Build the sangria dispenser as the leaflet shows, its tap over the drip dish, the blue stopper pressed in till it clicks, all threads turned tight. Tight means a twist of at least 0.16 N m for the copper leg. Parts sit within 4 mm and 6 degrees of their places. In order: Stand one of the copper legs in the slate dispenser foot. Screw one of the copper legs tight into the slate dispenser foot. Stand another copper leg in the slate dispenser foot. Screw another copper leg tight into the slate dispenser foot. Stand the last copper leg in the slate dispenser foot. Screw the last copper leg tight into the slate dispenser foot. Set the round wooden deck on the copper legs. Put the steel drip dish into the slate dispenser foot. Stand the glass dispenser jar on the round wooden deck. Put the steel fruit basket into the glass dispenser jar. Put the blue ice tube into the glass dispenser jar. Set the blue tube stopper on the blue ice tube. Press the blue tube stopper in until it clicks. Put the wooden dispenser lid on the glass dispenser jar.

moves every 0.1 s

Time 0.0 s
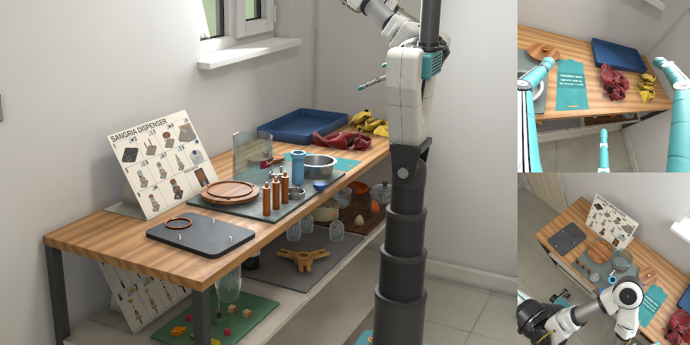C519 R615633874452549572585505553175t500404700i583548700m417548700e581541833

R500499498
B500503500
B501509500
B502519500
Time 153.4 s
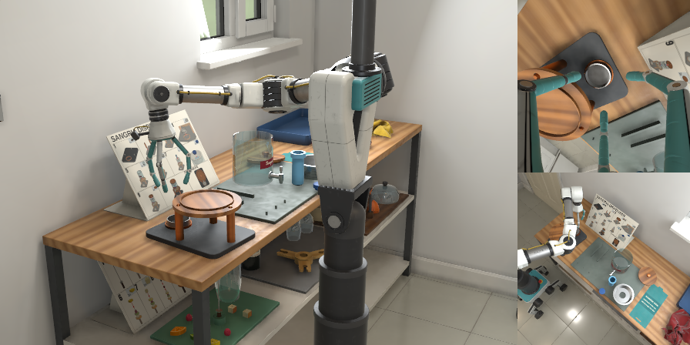C519 R432680737511599492511507599092t500447700i545526700m455526699e516613748

R517473531502501502500t500484500i514508500m486508500
R524475544502501503500t500484500i515508500m486508500
R527478550502501503500t500484500i514508500m486508500
R528480553503500503500t500484500i514508500m485508500e535486524
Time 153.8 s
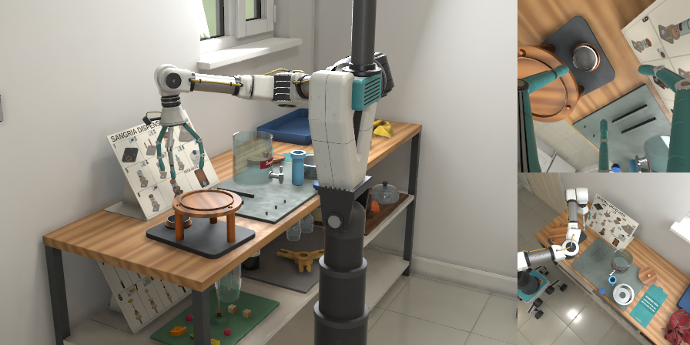C519 R439672752508600494512505599136t500425700i564537700m436537700e524610755

R528480554503500504500t500484500i514509500m485508500e533487522
R528480554503501504500t500484500i514508500m486508500e533487520
R529481554503501503500e531489517
R529481553503501503500
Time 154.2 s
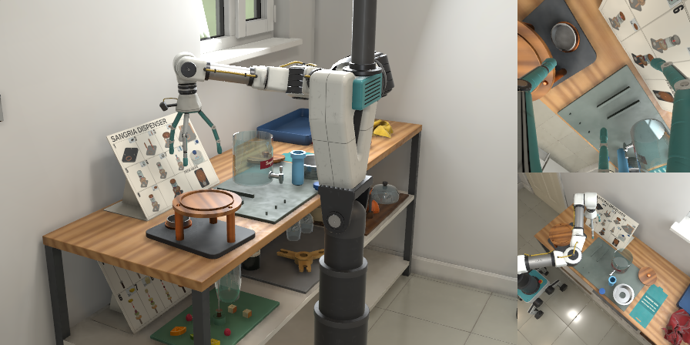C519 R448666771503600497513502599174t500406700i581546700m419546700e536606762

R527482551503501503500
R523484542
R517487532502500502500
R510492518
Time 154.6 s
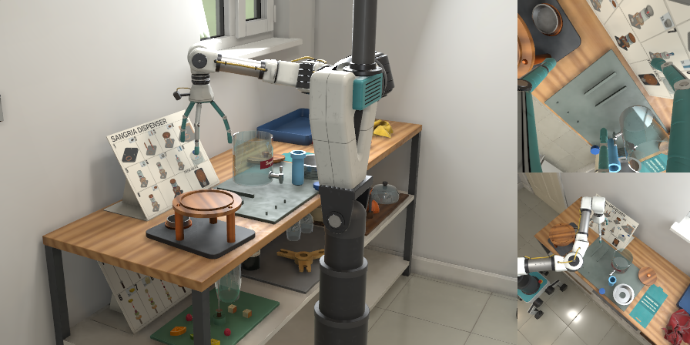C519 R455661785500600499513501599174t500406700i581546700m419547700e544603765

R505495508
hold
hold
hold
hold
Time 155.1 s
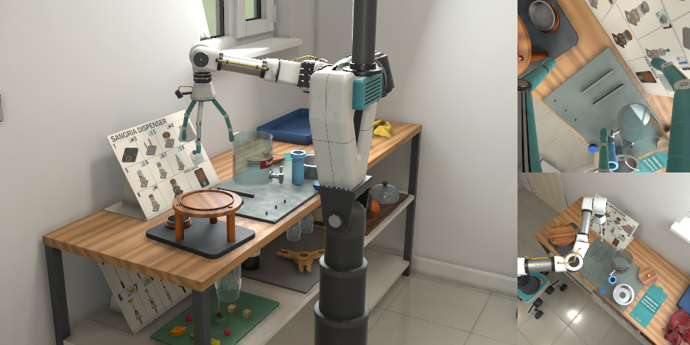C519 R456661786500600500513500599174t500406700i581546700m419547700e545602766

B499494500
B497484500
B496472500
B494461500
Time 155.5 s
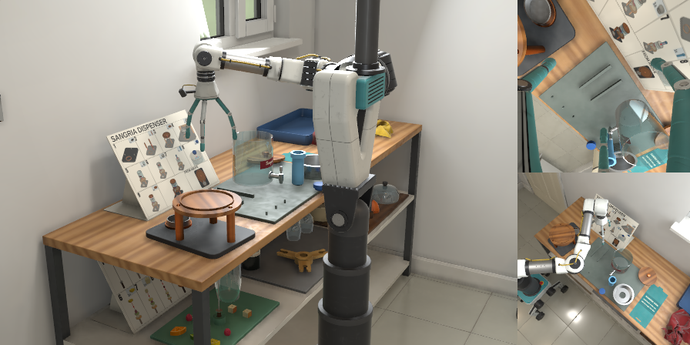C519 R460660791501600501513499599174t500406700i581546700m419547700e549603771

B493451500
B491445500
B491441500
B490439500
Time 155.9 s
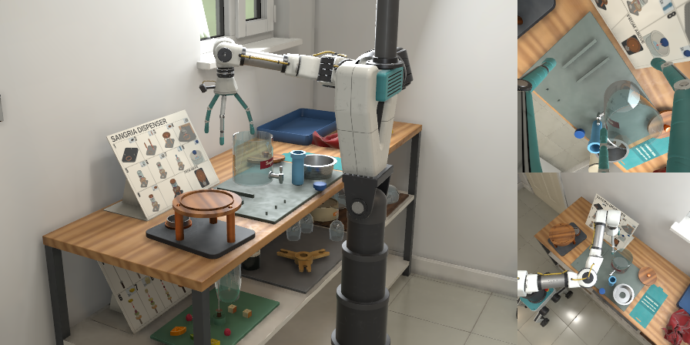C519 R475661812500600500513500599174t500406700i581546700m419547700e563603789

B490440500
B491443499
B492448499
B493455500
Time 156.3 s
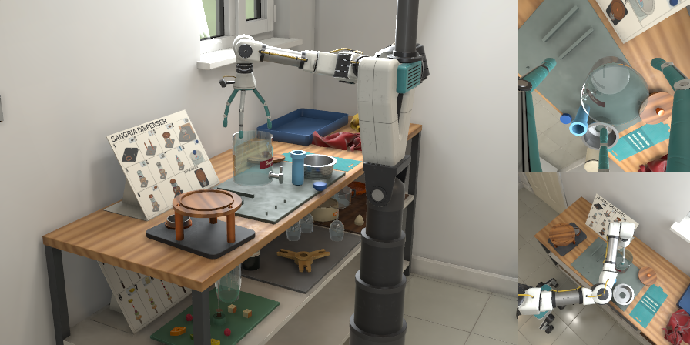C519 R489661830500600500513500599174t500406700i581546700m419547700e577603808

B494464500
B496474500
B498486500
hold
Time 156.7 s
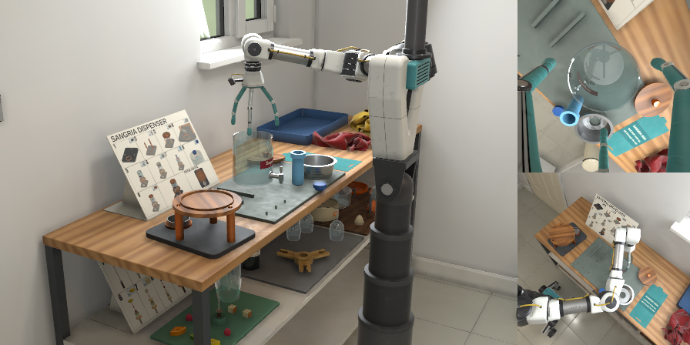C519 R496661839500600500513500599174t500406700i581546700m419547700e583602818

hold
hold
hold
hold
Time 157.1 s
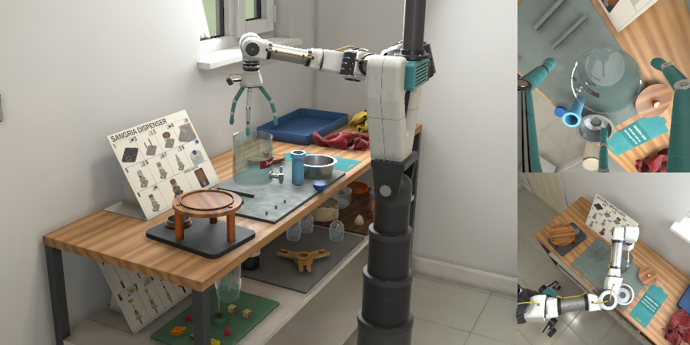C519 R494661837500600500513500599174t500406700i581546700m419547700e583602817

hold
hold
hold
hold
